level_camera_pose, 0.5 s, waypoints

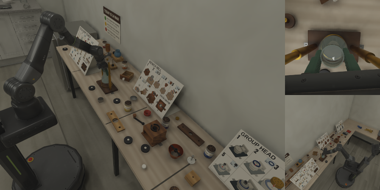R -254 835 1277, 21 96 18, 65 0 -76, 45. Base. Camera 982, 4 64 77, 100 -7 0
R436709569521596518565500424045 B500500500

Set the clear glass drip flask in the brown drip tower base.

R436714569521596518565500424035
